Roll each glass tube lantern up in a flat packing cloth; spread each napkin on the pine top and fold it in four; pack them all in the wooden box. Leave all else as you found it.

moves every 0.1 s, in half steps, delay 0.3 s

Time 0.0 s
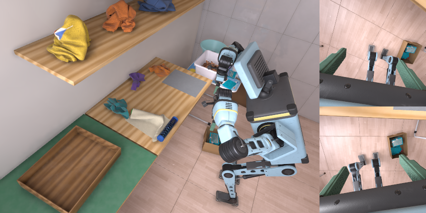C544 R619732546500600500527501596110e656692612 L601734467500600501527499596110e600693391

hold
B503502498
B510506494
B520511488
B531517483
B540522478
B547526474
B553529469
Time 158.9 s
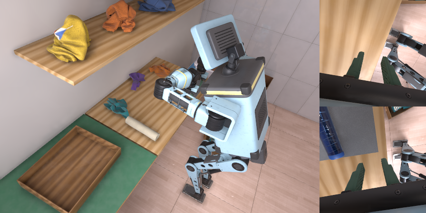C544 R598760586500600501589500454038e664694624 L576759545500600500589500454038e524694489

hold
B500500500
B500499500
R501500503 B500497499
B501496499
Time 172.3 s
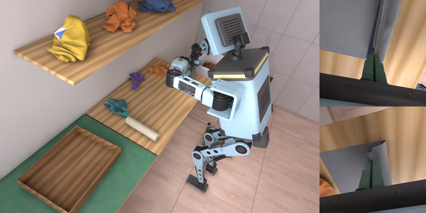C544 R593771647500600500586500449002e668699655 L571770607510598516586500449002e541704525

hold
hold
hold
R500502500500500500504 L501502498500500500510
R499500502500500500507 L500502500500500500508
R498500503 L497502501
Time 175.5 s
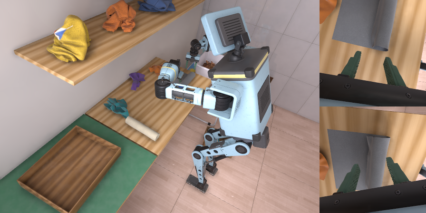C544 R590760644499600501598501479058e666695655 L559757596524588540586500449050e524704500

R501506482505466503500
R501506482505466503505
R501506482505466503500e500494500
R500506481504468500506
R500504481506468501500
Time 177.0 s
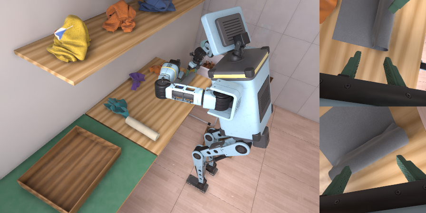C544 R590765628487599511572502569105e666696655 L559757596524588540586500449050e524704500

R504516477504474500500
R509528477503484502500e500508500
R514538476502492501500e498512499
R509536485e498516499
R501530494e494514499
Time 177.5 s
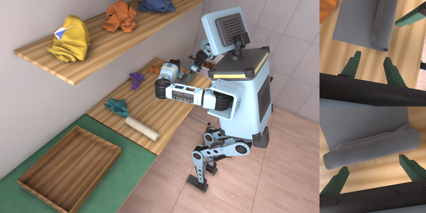C544 R591768623483598511553500585109e666697655 L559757596524588540586500449050e524704500

R493522500e491508499
R487516506
R482508510
R479502511
R477496514
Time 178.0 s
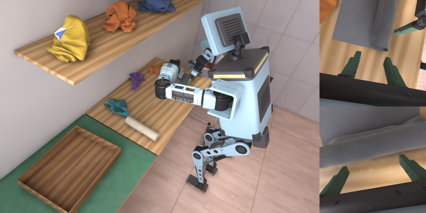C544 R592776621482598511551500586109e664701654 L559757596524588540586500449050e524704500

R475492515
R475492515
R474494517
R472496516
R472496516
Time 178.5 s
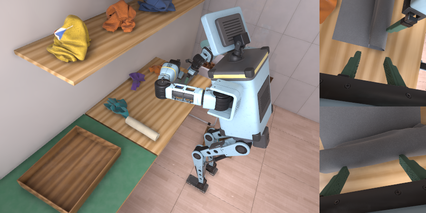C544 R586775624482598511551499586109e661701654 L559757596524588540586500449050e524704500

R475496515
R475498515
R472498516
R474498517
R478500513
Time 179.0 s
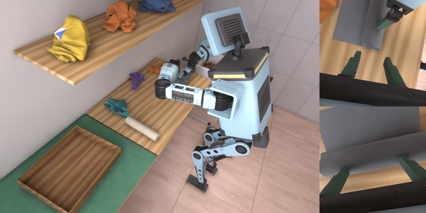C544 R578774629482598511551499586109e656700653 L559757596524588540586500449050e524704500

R485500510
R490494505
R495488504
R497486501
R499488502
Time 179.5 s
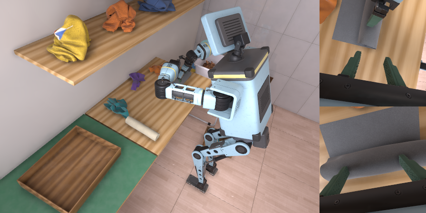C544 R573773632482598511551500586109e653700653 L559757596524588540586500449050e524704500

R500492500
R500496500
hold
hold
R509498493
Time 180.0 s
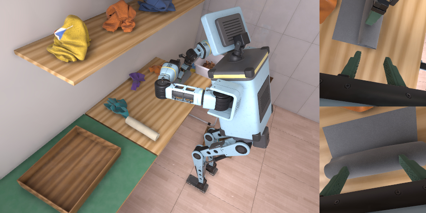C544 R572771632482598511551500586109e653699653 L559757596524588540586500449050e524704500

R521498489
R534502483e520492505
R539508477
R530514481
R518520490
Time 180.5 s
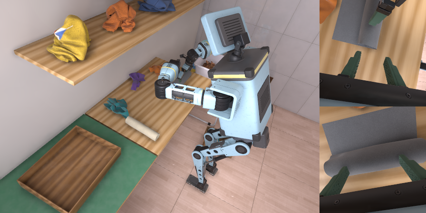C544 R575770631482598511552500586109e654699653 L559757596524588540586500449050e524704500

R504520498
R492516505
R485512510
R482508510
R479500511
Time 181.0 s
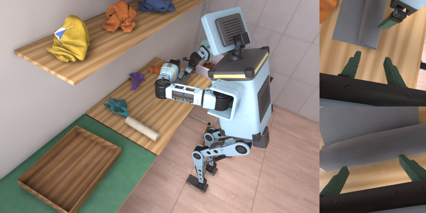C544 R580775628482598511552499586109e657700654 L559757596524588540586500449050e524704500

R476496513
R475494515
R475496515
R475496515
R475498515
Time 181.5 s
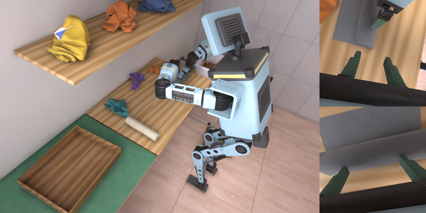C544 R575775631482598511551500586109e654700653 L559757596524588540586500449050e524704500

R474498517
R472498516
R473498514
R476500513
R479500511
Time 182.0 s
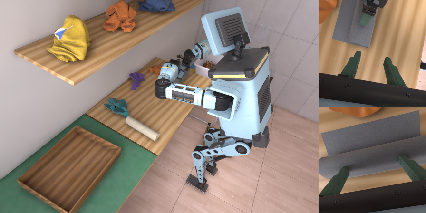C544 R568774635482598511551500586109e649700652 L559757596524588540586500449050e524704500

R485500510
R491494507
R496488502
R496484502
R497486501
